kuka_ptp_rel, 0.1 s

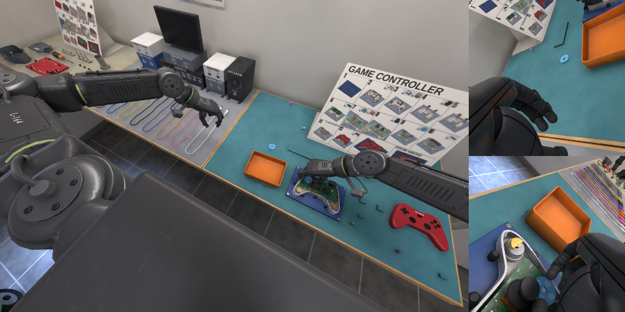R joints 83 44 -111 101 113 -39 -57, 438 -95 26, -1 0 -100, -10 99 0, 14, tips 14 20 90, 14 56 92, 5 36 58, -8 34 52, -18 34 47. L joints 92 86 -105 118 99 -43 -25, 430 304 122, 0 0 -100, -64 77 0, 25, tips 12 -20 105, 20 -58 105, 5 -58 105, -8 -34 55, -18 -33 50. Torso joints 759. Base. Head 29 59. Camera 113 34 564, 45 25 -86, 48 -88 0

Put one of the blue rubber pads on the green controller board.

R: PTP_REL {A1 -0.18, A2 0.06, A3 -0.02, A4 0.02, A5 -0.10, A6 0.11, A7 -0.07}
R: GRIP(11.8)
